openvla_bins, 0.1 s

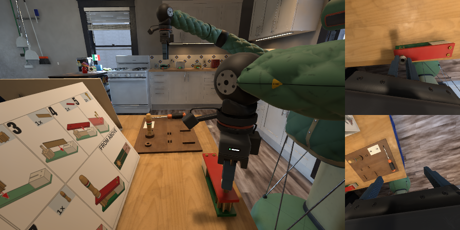R -37 -321 863, 1 94 34, 6 -34 94, 110. L 117 137 333, 1 94 34, 32 -33 89, 20. Camera 327, -1 -94 -34

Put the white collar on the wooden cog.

128 128 128 128 128 128 255 128 129 129 128 128 128 0
